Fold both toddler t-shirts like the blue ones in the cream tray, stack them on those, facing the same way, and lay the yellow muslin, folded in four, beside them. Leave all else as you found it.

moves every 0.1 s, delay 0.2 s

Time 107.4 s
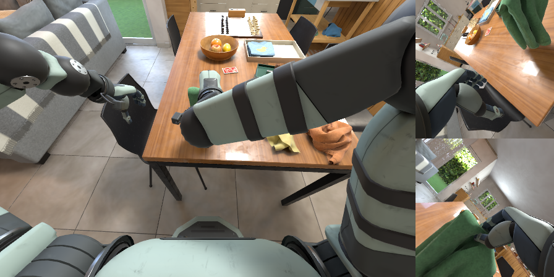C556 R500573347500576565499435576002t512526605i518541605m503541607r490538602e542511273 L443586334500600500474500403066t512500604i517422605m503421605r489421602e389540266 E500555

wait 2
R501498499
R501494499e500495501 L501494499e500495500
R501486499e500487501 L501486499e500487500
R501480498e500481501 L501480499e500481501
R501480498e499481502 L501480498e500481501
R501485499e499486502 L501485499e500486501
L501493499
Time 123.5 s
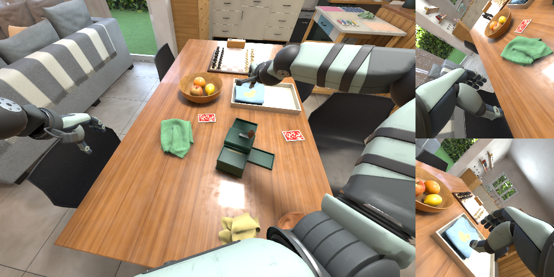C553 R553586393503591542508458591040t513513604i517565605m503566606r490566602e587532296 L418587315500600500500500400066t512500604i517422605m503421605r489421602e384541235 E485552

R535509505499503500500
R535517505498503500500
R534523506497503500500
R530526505496503500500
R526526504496502500500
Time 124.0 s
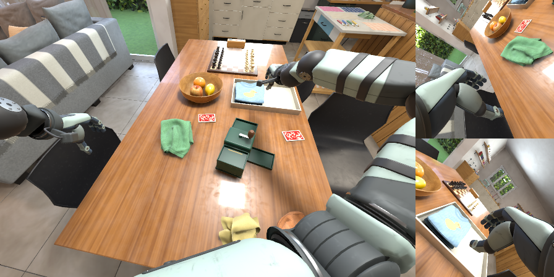C553 R570593395505592539512461591040t513513604i517565605m503566606r490566602e595538294 L418587315500600500500500400066t512500604i517422605m503421605r489421602e384541235 E485552

R519521503497502501500
R514515502
R507507500499501500500
R502501499
hold
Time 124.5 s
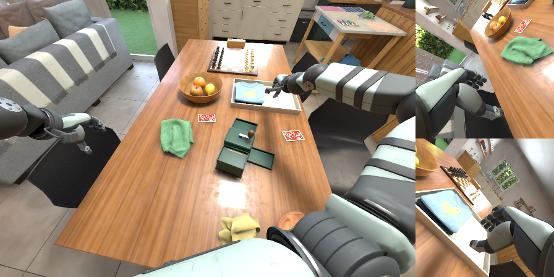C553 R580603397506594534516466593040t513513604i517565605m503566606r490566602e597543295 L418587315500600500500500400066t512500604i517422605m503421605r489421602e383541235 E485552

hold
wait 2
R499499499
R498499499
R498499499
hold
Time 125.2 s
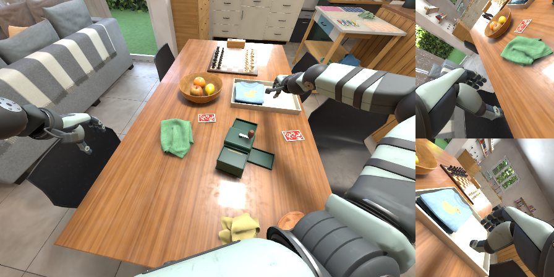C553 R579603397506594534516466593040t513513604i517565605m503566606r490566602e597542296 L418587315500600500500500400066t512500604i517422605m503421605r489421602e384541235 E485552

hold
R502505503497500501500t500501500i500499500m500498500r500498500
R504511507494500501500t500503500i500498500
R505517511492500501500t500511498i500494499m500496499
R506521512491499502500t500501500i500499500m500499500
